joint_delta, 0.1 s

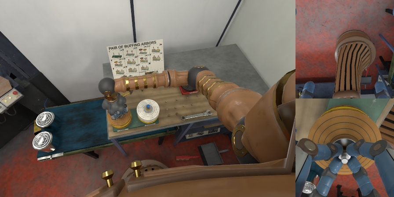R joints 26 54 -101 105 -128 90 110, 507 48 163, 0 0 -100, -89 46 1, 16, tips 0 -18 177, 17 0 177, 1 18 178, -18 0 177. L joints 43 72 94 128 107 98 -136, -32 668 359, 0 0 -100, 82 58 0, 195, tips 0 110 179, 110 0 179, 0 -110 179, -110 0 179. Torso joints 642. Base. Head -17 60. Camera 99 -16 989, 47 -15 -87, -29 -96 0

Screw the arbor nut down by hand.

R507447540498457548729485t500505497i493499497m496489494r508500496 B500500500
